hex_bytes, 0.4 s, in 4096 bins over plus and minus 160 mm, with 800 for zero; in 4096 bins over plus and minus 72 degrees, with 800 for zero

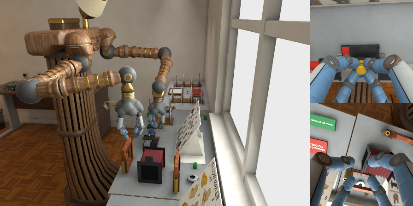R -127 515 999, 0 100 0, 58 0 81, 44, tips 0 -32 179, 32 0 179, 0 32 179, -32 0 179. L 2 692 1453, -4 100 6, 56 7 -82, 15, tips 0 18 178, 18 -1 178, 0 -17 178, -17 0 178. Base. Camera 835, -1 34 94, 100 2 0

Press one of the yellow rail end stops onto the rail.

800800800800800800C5D800800800800800800800800800800800800411A1476D7FA80483FFF18008008007FF80C7FF80E804809800800800800800800
